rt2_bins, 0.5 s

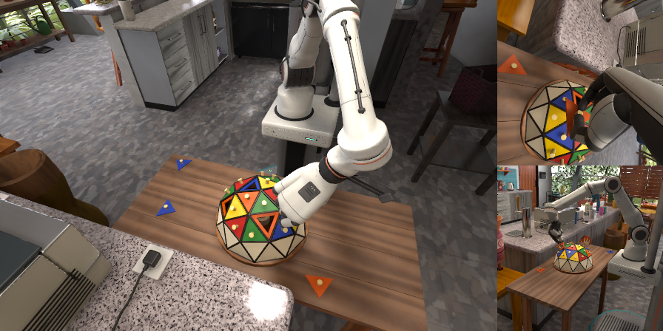R 583 132 206, -46 -24 -85, 81 -52 -29, 1, tips 24 49 155, 26 80 157, 9 63 92, -14 60 82, -31 59 74. Base. Camera 1008 185 789, -65 -29 -70, -36 93 -4

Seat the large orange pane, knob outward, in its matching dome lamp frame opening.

0 162 79 99 125 146 136 255 128 128 128 128 128 128 128 128 128 128 128 128 128 128 128 128 128 128
